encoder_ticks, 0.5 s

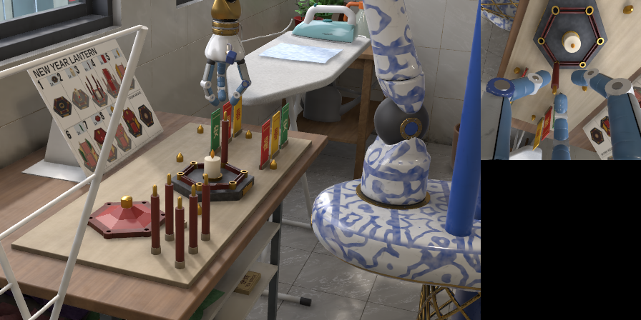R joints -19 10 -34 102 6 70 -5, 452 -79 223, 0 0 -100, 98 -20 0, 30, tips 0 -23 147, 20 12 146, -20 11 146. Torso joints 465. Base. Camera 187 1442 671, 14 -92 -36, -99 -16 3
1829,2158,1657,3212,2114,2841,1987,30,0,-23,147,20,12,146,-20,11,146,465,0,0,2048

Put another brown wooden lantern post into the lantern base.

1699,2131,1748,3257,2090,2815,2213,30,0,-22,146,20,12,146,-20,12,146,465,0,0,2048
